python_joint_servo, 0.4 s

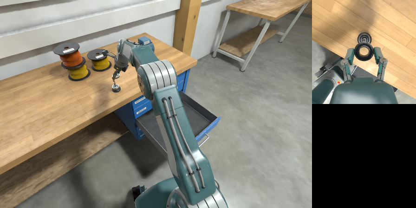R joints -6 47 60 25 57 -61, 716 143 527, 26 39 -89, 82 -57 -1, 41. Base. Camera 17 131 1028, 63 -21 -75, -31 -95 0
arm.servo_j([-0.100, 0.826, 1.042, 0.443, 0.997, -1.058])
arm.gripper.move(0.041)
base.move(0.000, 0.000, 0.000)

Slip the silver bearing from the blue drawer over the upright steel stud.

arm.servo_j([-0.126, 0.888, 0.969, 0.435, 0.995, -1.028])
arm.gripper.move(0.031)
